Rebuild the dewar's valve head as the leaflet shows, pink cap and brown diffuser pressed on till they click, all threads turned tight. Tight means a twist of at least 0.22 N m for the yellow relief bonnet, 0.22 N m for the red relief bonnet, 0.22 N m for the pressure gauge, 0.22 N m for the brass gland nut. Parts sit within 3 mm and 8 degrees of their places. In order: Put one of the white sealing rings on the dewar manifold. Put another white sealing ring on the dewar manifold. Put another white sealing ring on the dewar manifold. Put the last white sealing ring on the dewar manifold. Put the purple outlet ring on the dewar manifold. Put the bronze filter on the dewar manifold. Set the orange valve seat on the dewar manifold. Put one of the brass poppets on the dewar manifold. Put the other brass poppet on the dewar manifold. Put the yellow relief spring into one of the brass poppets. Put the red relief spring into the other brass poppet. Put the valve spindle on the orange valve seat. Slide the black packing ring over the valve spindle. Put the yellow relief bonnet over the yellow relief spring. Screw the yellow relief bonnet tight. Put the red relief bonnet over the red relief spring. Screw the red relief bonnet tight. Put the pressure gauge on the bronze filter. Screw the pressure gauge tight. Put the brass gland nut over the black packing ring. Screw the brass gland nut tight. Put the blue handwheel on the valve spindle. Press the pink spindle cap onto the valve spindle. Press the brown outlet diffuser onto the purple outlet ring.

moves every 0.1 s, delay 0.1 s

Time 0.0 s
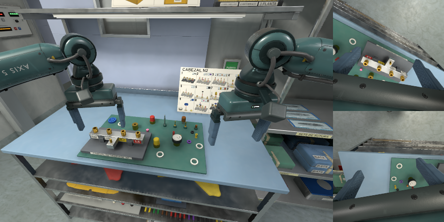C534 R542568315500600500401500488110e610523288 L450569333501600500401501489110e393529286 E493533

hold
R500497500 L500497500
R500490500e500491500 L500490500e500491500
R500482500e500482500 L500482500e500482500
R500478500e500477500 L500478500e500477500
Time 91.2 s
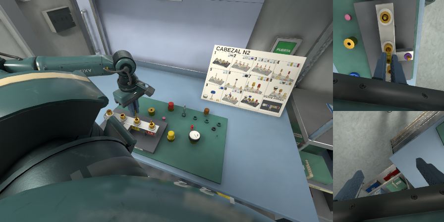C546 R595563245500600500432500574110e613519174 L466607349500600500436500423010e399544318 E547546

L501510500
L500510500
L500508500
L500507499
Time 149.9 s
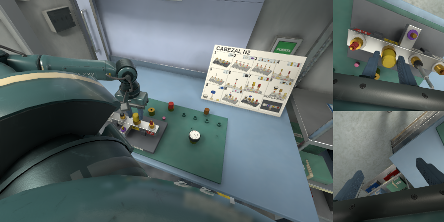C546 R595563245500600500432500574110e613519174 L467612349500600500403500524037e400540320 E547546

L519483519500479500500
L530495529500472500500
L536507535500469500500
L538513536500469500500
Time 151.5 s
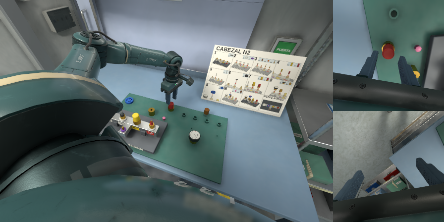C546 R595563245500600500432500574110e613519174 L505622386500600500437500422043e444543350 E547546

L499507500
L499514501
L499519500
L500519500
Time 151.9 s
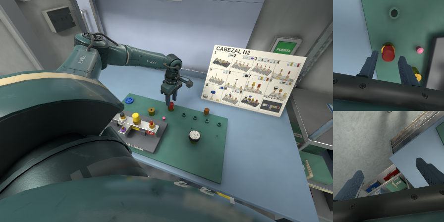C546 R595563245500600500432500574110e613519174 L505626387500600500437500422043e445544350 E547546

L500516500
L500511500500500500473
L500505500
hold
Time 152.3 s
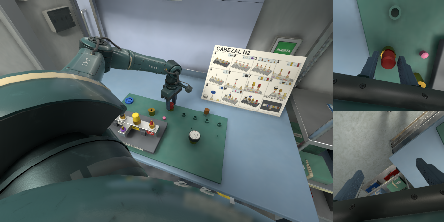C546 R595563245500600500432500574110e613519174 L505632386500600500437500422036e447547351 E547546

hold
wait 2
L500499500500499500500
L500494499500491500500
L499488497500481500500
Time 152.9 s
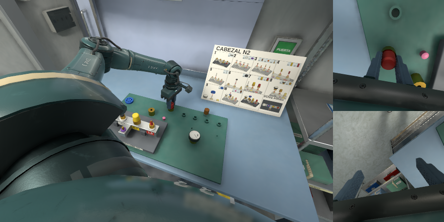C546 R595563245500600500432500574110e613519174 L505632386500600500437500422027e447547351 E547546

L495481489501469500500
L490476480501460500500
L486474472500455500500
L484475468500454500500
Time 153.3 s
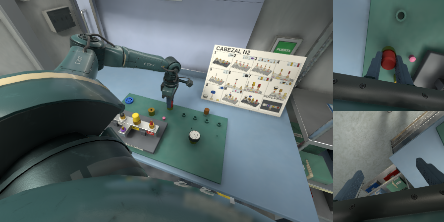C546 R595563245500600500432500574110e613519174 L503625382500600501473501404027e441544349 E547546

L483475466500454500500
L483475465500454500500
L482475464500454500500
L483475465500454500500
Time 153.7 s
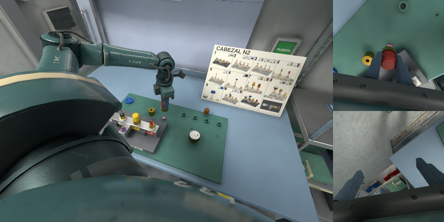C546 R595563245500600500432500574110e613519174 L496615368500600501538501407027e427541344 E547546

L483476465499454500500
L483478465499454500500
L484482467500454500500
L485489470500456500500
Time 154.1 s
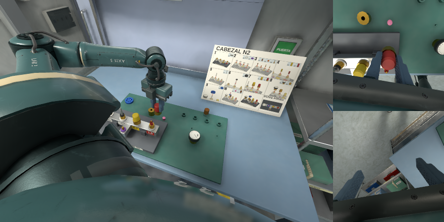C546 R595563245500600499432500574110e613519174 L488605353500600500587500450027e416540337 E547546

L489501477499463500500
L492511485499473500500
L496514492500485500500
L498511497500495500500
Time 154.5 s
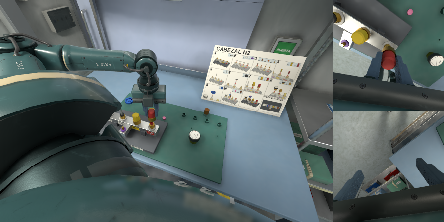C546 R595563245500600500432500574110e613519174 L483604344500600500600500501027e410540332 E547546

L499506499
hold
hold
L501503501
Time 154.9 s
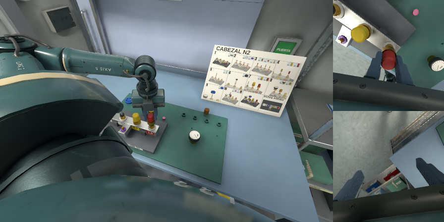C546 R595563245500600500432500574110e613519174 L483607343500600500600500505027e410540332 E547546

L501506502
L500507501
L500506499
L500505498
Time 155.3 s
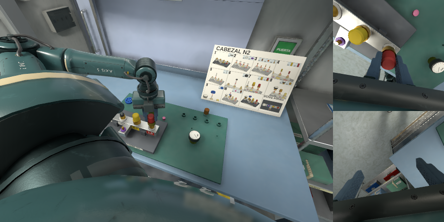C546 R595563245500600500432500574110e613519174 L483610343500600500600500505027e410540332 E547546

L501504498
hold
hold
hold
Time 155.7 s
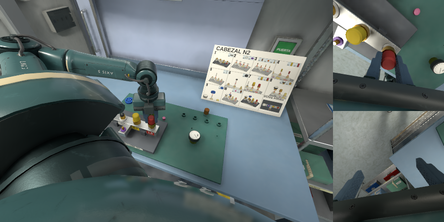C546 R595563245500600500432500574110e613519174 L483611343500600500600500505027e411540333 E547546

L500503500
L499506500
L499506500
L500504500500504500500
L500502500500525500500
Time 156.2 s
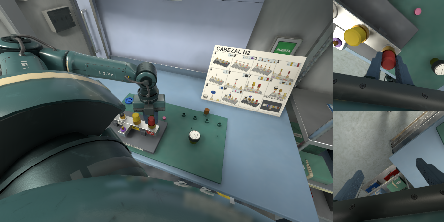C546 R595563245500600500432500574110e613519174 L483613343500600500600500505028e411540333 E547546

L500502500500547500500
L500502500500559501500
L500502500499562501500
L500502500499563501500
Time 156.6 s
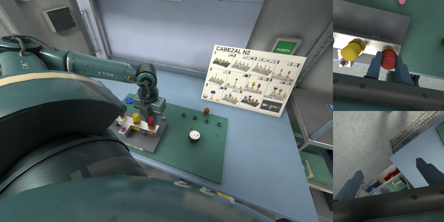C546 R595563245500600500432500574110e613519174 L483613343500600500588500452027e411540333 E547546

L500502500499563500500
L500502500499563500500
L500502500499562500500
L500502500499562500500
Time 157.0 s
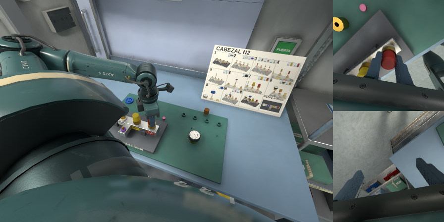C546 R595563245500600500432500574110e613519174 L483613343500600500518500402027e411540333 E547546

L500502500499562501500
L500502500499562501500
L500502500499563501500
L500502500499563500500
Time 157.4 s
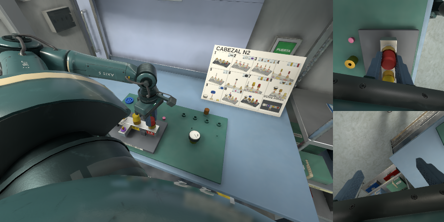C546 R595563245500600500432500574110e613519174 L483613343500600501435501424027e411540333 E547546

L500502500499563501500
L500502500499562501500
L500502500499562501500
L500502500499563501500
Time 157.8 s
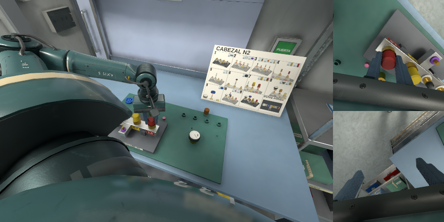C546 R595563245500600500432500574110e613519174 L483613343501600501400501502027e411540333 E547546

L500502500499563501500
L500502500499563501500
L500502500499555501510
L500502500500513501509
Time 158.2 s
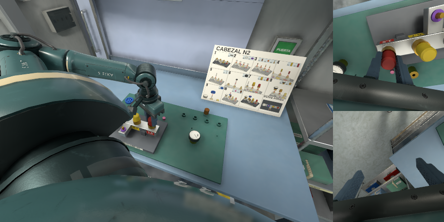C546 R595563245500600500432500574110e613519174 L483613343501600500439500579027e411539333 E547546

L500502500500468501500
L500500500500444501500
L500500500500439500500
L500500500501438500500
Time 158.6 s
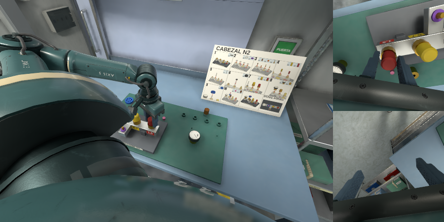C546 R595563245500600500432500574110e613519174 L483614343500600500423500564036e411540333 E547546

L500500500501437500500
L500500500500438500500
L500500500500438500500e500502500
L500500500501438500500
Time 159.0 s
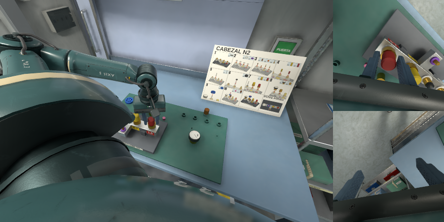C546 R595563245500600500432500574110e613519174 L483614343500600500402500480036e412540333 E547546

L500500500501438500500
L500500500501438500500
L500500500501438500500
L500500500501438500500
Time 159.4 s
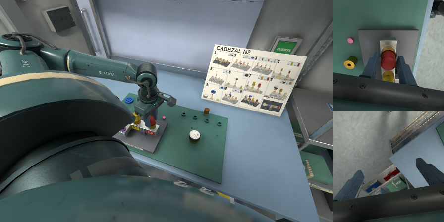C546 R595562245500600500432500574110e613519174 L483613343500600500454500411036e412539333 E547546

L500500500501439499500
L500500500501438499500
L500500500500438500500
L500500500500438500500
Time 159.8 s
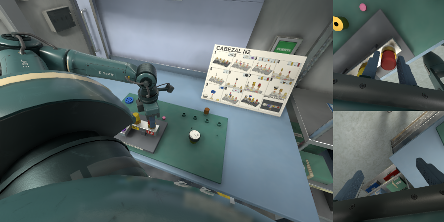C546 R595562245500600500432500574110e613519174 L483613343500600501540500408036e411539333 E547546

L500500500501438500500
L500500500501438500500
L500500500500438500500
L500500500500438500500
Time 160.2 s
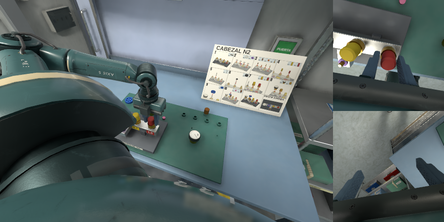C546 R595562245500600500432500574110e613519174 L483613343500600500596500473036e411539333 E547546

L500500500501438500500
L500500500501438500500
L500500500500438500500
L500500500500438500500e501500501
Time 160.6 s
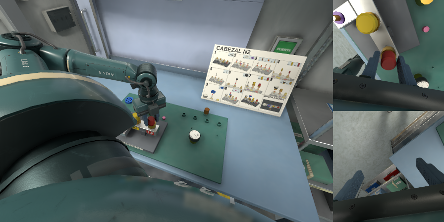C546 R595562245500600500432500574110e613519174 L483613343500600500581500558036e411539333 E547546

L500500500500447500480e501500501
L500500500500487500500e501501501
L500500500500532500500
L500500500500557500500
